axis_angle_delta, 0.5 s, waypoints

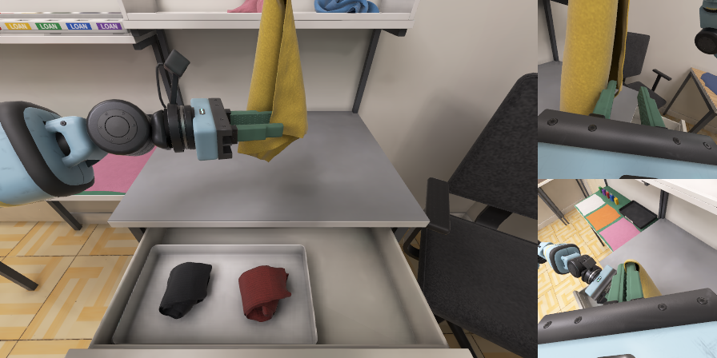R 609 -16 538, 39 72 -57, 88 -47 0, 2. L 572 -3 347, 29 -95 -11, -96 -30 0, 34. Base. Head 0 42. Camera 242 0 522, 74 0 -67, 0 -100 0

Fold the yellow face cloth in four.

right position: 0.0 0.0 0.0; rotation: 0.31 -0.22 0.93 0.1; gripper: 0.0
left position: 0.0 -0.1 -0.2; gripper: 0.0
